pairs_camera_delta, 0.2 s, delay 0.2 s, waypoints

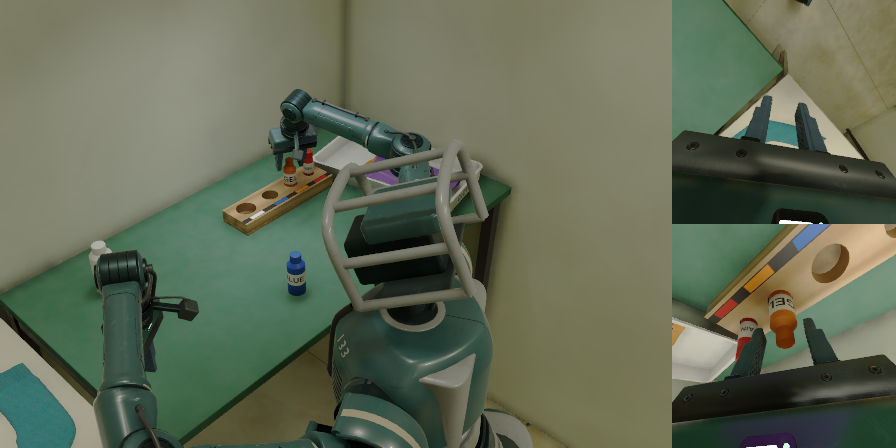R -118 -155 1872, -13 57 81, -93 22 -30, 47. L -300 236 1159, 0 80 60, -14 59 -79, 30. Base. Camera 1073, -1 -81 -59

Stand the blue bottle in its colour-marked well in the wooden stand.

R: position x=+10 y=+9 z=-80 rotation rx=-1.5 ry=-3.0 rz=-4.3 grip=+22 | L: position x=+0 y=+0 z=-1 | base forward=+0 left=+0 turn_left=+0.0
